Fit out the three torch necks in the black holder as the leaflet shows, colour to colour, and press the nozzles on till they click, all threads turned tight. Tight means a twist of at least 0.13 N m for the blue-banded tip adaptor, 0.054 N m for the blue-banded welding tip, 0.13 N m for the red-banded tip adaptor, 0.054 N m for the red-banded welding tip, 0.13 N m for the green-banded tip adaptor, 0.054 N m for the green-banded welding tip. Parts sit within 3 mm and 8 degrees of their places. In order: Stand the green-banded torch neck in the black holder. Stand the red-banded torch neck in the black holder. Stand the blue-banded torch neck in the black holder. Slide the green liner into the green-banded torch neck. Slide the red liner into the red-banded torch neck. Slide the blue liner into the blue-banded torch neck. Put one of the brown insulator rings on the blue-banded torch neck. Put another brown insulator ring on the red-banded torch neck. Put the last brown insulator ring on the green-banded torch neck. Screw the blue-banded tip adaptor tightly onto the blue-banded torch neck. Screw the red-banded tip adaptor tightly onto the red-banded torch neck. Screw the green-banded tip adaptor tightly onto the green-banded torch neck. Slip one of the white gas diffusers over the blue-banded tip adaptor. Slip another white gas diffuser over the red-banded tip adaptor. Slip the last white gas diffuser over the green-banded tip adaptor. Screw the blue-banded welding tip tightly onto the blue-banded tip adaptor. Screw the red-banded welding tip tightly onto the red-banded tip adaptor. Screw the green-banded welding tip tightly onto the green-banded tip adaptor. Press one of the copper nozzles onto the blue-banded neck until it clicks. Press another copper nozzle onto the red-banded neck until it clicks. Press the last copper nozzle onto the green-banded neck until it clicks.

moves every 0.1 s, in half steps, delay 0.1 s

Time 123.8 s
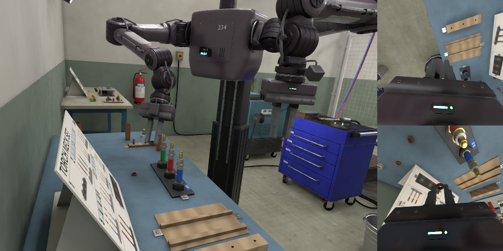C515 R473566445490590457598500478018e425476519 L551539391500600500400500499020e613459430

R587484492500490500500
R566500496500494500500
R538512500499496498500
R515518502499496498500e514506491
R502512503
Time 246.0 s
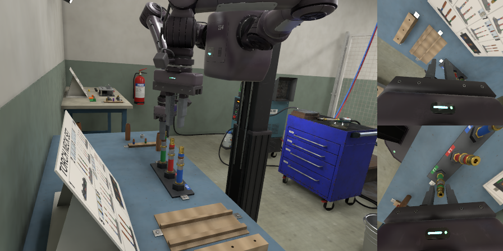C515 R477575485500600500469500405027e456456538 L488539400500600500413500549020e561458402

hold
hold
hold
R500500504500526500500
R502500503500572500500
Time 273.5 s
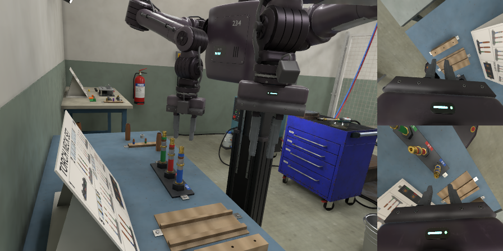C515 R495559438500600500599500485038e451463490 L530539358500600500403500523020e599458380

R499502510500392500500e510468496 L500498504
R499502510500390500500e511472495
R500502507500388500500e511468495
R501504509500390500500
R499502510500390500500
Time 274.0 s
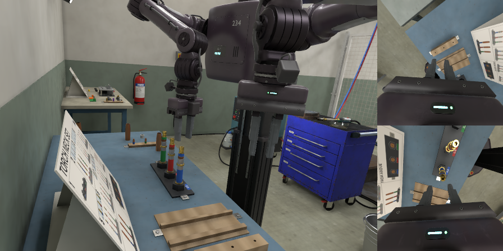C515 R495560440500600500562500578038e453455490 L530539358500600500403500523020e599458380

R499502510500390500500e517464497
R498502508500390500500e522464493
R498502508500388500500
R499502510500388500500
R499502510500390500500e526468493
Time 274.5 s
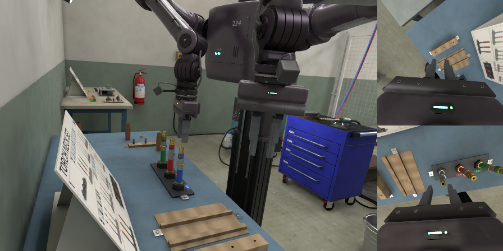C515 R495561441500600500462499592038e458446488 L530539358500600500403500523020e599458380

R499502510500392500500e530468491
R500502507500394500500e514484496
R500502507500400500500
R500502507499416498500e500500500
R500500507499434498500e492508503
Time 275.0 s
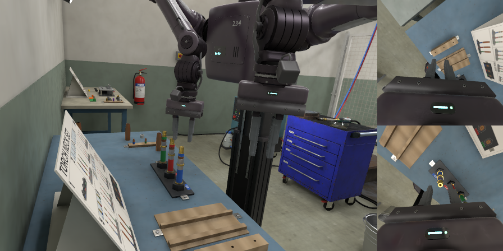C515 R494562443499600500402499518038e464439487 L530539358500600500403500523020e599458380

R500500507500452500500
R499500506500468500500
R500500504500484500500
hold
hold
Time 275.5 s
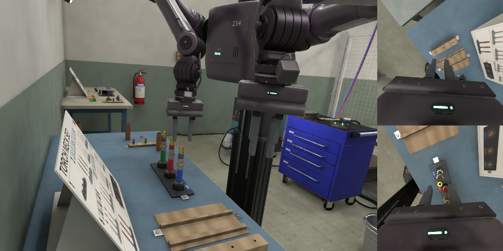C515 R494562444500600500401500485038e464439487 L530539358500600500403500523020e599458380

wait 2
R501516502e490526492
R503536501e483546487
R501544502e489548486
R499544503e490550488
R502536503e490544492
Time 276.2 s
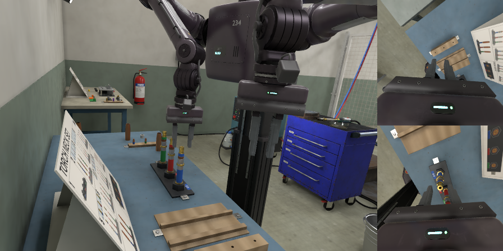C515 R494569443500600500401500485038e461446485 L530539358500600500403500523020e599458380

R502524503498500501462e492532495
R499512503
hold
hold
hold
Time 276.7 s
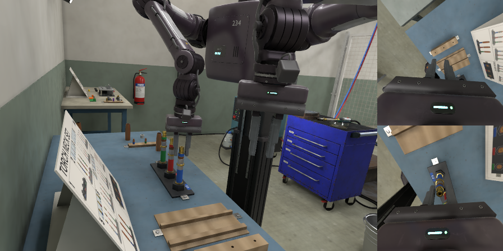C515 R494575443500600500401500485019e459453484 L530539358500600500403500523020e599458380

hold
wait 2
R502498503
R502498503499506498500
R501498502499544498500
R501498502500584500500
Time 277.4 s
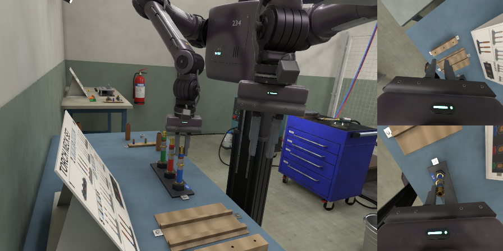C515 R495575443500600500400500491018e459453484 L530539358500600500403500523020e599458380

R500500504500600500500
R500500504500602500500
R502500503500602500500e483532511
R501500502500604500500
R501500502500604500500
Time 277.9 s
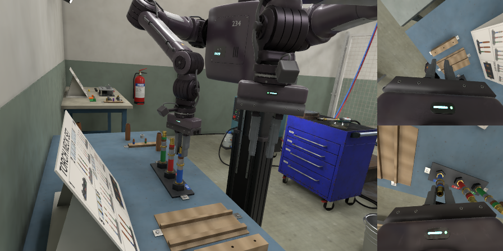C515 R495575444500600500434500576019e453462488 L530539358500600500403500523020e599458380

R501500502500602500500
R501500502500604500500e491532508
R501500502498604501500
R501500502498604501500
R499500503500604500500
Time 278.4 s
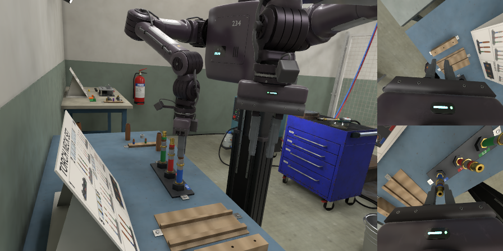C515 R495575443499600500527500596019e450472491 L530539358500600500403500523020e599458380

R499500503500602500500e493528511
R499500503500602500500
R499500503500604500500e502506499
R501500502500596500500
R501500502498560501500e500502500
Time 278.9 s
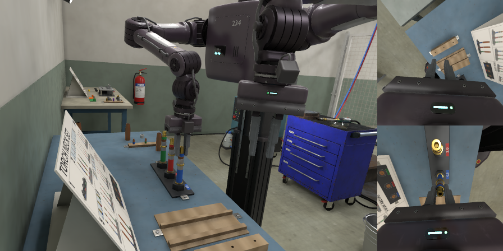C515 R494575444500600501595500532019e448478493 L530539358500600500403500523020e599458380

hold
R500500504500504500500
hold
hold
hold
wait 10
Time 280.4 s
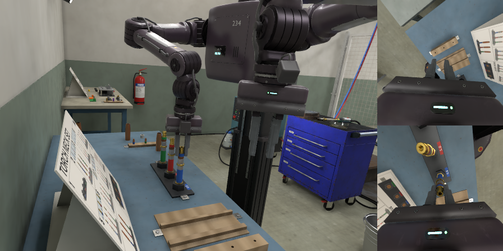C515 R495575443500600500599500515018e448478493 L530539358500600500403500523020e599458380

hold
hold
hold
hold
R500500504500500500510
R500500504500500500509
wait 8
R501498502
hold
R501498502
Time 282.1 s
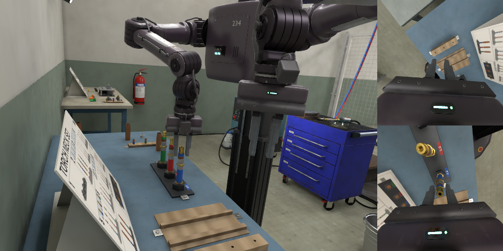C515 R495575443500600500599500515027e448479493 L530539358500600500403500523020e599458380

hold
hold
R501474502e501470494
R499450503500500500509e500446493
R493436504500506500500e493440504
R482436509500512500500e486456519
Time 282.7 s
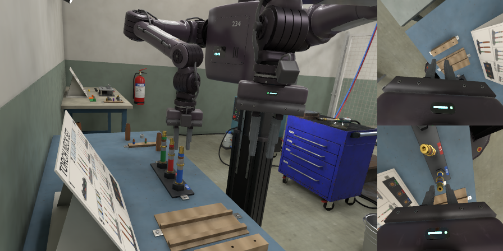C515 R494566443500600500599500513027e448469493 L530539358500600500403500523020e599458380

R452456518500520500500e472472539
R421482529500528500500e463488557
R398506534500534500500e458500569
R387528538500538500500e464514570
R385538540500538500500e468518570
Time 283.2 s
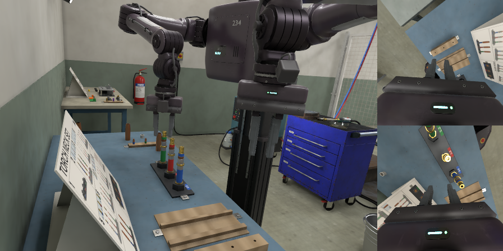C515 R475562449500600500599500489036e440465506 L529539358500600500403500523020e599458380

R387540538500538500500e473518567
R389542537500538500500
R387542538500540500500
R386540537500540500500
R385540535500538500500
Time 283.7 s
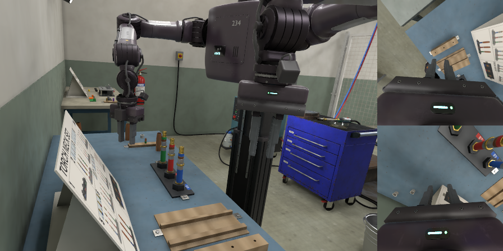C515 R443574460501600500588500453036e434471524 L530539358500600500403500523020e599458380

R387540527498538501500e499520513
R389540516499538503500e504520491
R401534497499534503500e508524464
R417528477500530500500
R440532469500526500500
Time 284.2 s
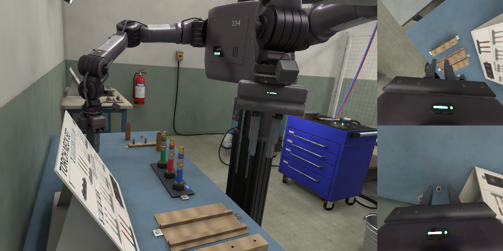C515 R413585463501600500567500425036e434477526 L529539358500600500403500523020e599458380

R463540471499522503500
R482538483499514503500
R497528495498508501500
R501512502498504501500
hold
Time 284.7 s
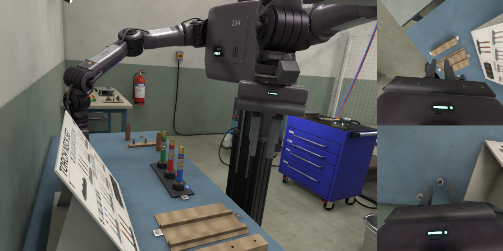C515 R406594458500600500555500416036e439486513 L530539358500600500403500523020e599458380

R502498503
hold
hold
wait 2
R499518503
R501536502
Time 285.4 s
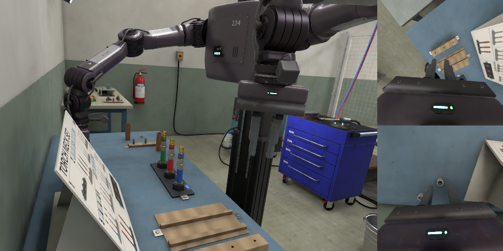C515 R406594458500600500554500416036e439486513 L530539358500600500403500523020e599458380

R503544501
R501540502
R502532503
R502520503500502500464
R502508503
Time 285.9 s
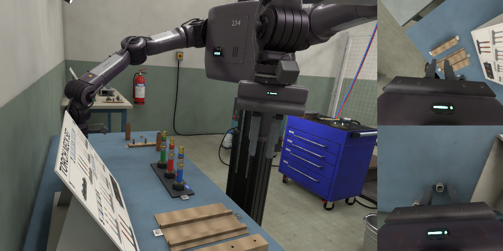C515 R405605457500600500554500416036e443494508 L530539358500600500403500523020e599458380

R502502503
hold
hold
hold
hold
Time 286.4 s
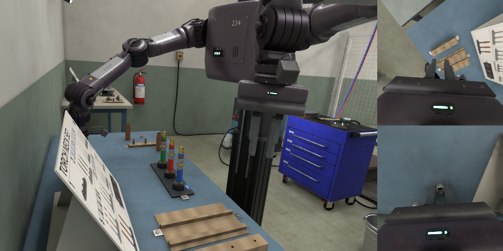C515 R405607457500600500554500416019e445496506 L530539358500600500403500523020e599458380

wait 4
R503498505
R504498507
hold
hold
hold
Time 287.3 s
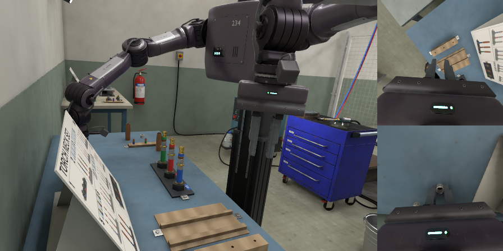C515 R405606457500600500554500416018e444495507 L530539358500600500403500523020e599458380

R508476509500494500500
R518456517500486500500
R538454533500480500500e462452555
R562460546500472500500
R585454534499466498500
